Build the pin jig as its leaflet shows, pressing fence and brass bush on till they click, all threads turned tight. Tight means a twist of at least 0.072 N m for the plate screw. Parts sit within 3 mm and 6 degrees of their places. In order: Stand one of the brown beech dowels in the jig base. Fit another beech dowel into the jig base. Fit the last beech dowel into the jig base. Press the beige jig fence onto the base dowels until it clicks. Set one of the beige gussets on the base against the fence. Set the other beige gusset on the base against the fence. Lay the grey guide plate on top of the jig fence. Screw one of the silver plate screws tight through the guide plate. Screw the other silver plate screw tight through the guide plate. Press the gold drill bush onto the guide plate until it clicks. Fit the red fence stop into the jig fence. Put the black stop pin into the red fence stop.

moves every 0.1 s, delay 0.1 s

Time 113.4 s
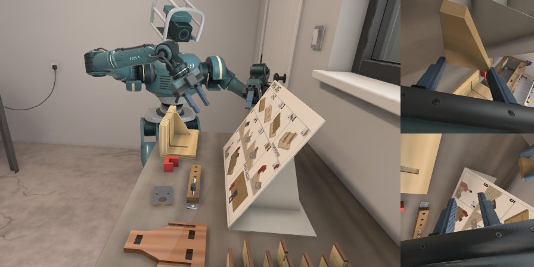C522 R505562459557582497568455558036e406534490 L548571479473564428463424447069e590586568

L485493500498524480500
L484493498498523479500
L484493496498523479500
L484493495498523479500
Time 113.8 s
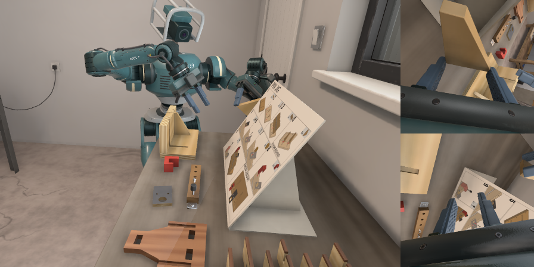C522 R505562459557582497568455558036e406534490 L541568479470570435426440470069e589580561

L485493495498523479500
L486494494498523478500
L487496494498523478500
L489498494497523479500
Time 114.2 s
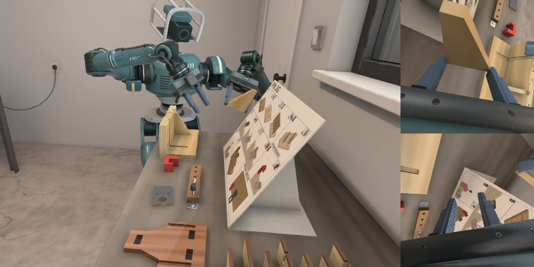C522 R505562459557582497568455558036e406534490 L534566477472576442405467503069e586574552

L492499495497523479500
L494499495497523479500
L495500495497524479500
L495501495498524480500
